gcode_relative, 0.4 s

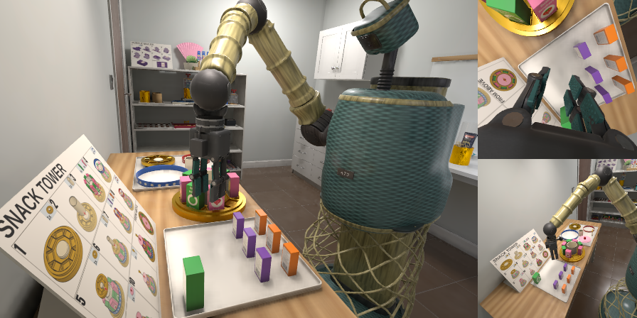R 714 -51 151, -1 -1 -100, -39 92 0, 38. Camera 1007 442 400, -58 -76 -29, -80 60 5

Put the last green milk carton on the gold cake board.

G91 G1 X57.5 Y70.2 Z-5.1 A0.2 B0.2 C24.3 S41.0
